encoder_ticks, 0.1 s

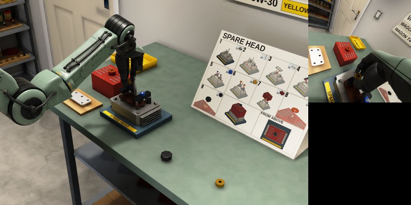R joints -10 31 81 19 -80 -29, 723 201 143, 0 0 -100, 75 66 0, 22, tips 20 36 148, 31 77 150, 8 77 149, -13 50 69. Torso joints 752. Base. Camera 111 -810 785, 49 69 -53, 81 -58 0
1929,2405,2966,2260,1138,1719,22,20,36,148,31,77,150,8,77,149,-13,50,69,752,0,0,2048

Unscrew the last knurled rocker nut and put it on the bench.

1889,2373,3022,2121,1165,1935,26,21,34,147,30,79,149,8,79,148,-13,51,69,752,0,0,2048
